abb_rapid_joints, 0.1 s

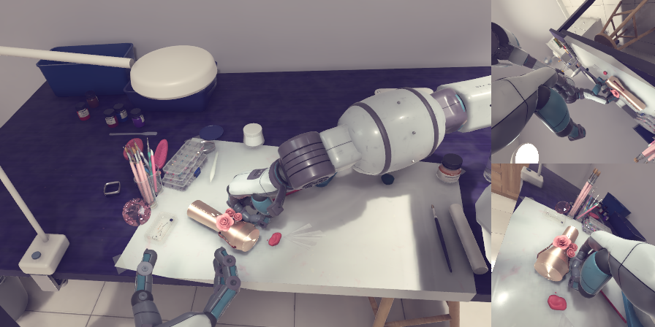R joints 111 50 -88 122 42 -67 65, 711 -99 6, 4 1 -100, 97 26 4, 0, tips 24 50 133, 28 64 135, 9 56 79. L joints 59 76 -37 135 -29 22 -2, 585 117 184, 78 -62 8, 59 78 21, 85, tips 21 -5 154, 30 -111 155, 6 -111 155. Torso joints 281. Camera 217 230 687, 63 -42 -65, -62 -78 -9
T_ROB_R: MoveAbsJ [111.5,50.4,-88.0,121.6,41.9,-66.9,64.9], vmax, fine, tool0;
T_ROB_R: g_MoveTo 0.0;
T_ROB_R: Set_thumb [23.5,50.2,133.1];
T_ROB_R: Set_index [27.9,64.3,134.8];
T_ROB_R: Set_middle [8.6,55.7,79.0];
T_ROB_L: MoveAbsJ [59.0,75.7,-36.6,135.2,-29.0,22.5,-2.3], vmax, fine, tool0;
T_ROB_L: g_MoveTo 85.4;
T_ROB_L: Set_thumb [21.5,-5.1,153.5];
T_ROB_L: Set_index [29.8,-110.6,155.0];
T_ROB_L: Set_middle [5.7,-111.3,154.8];
Set_torso [280.7];

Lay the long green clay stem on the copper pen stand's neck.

T_ROB_R: MoveAbsJ [113.4,50.6,-87.1,122.3,44.6,-68.3,64.1], vmax, fine, tool0;
T_ROB_R: Set_thumb [25.4,56.2,130.2];
T_ROB_R: Set_index [28.8,58.6,131.8];
T_ROB_R: Set_middle [8.6,56.3,78.9];
T_ROB_L: g_MoveTo 85.6;
T_ROB_L: Set_thumb [21.8,-5.4,153.8];
T_ROB_L: Set_middle [5.6,-111.1,154.8];
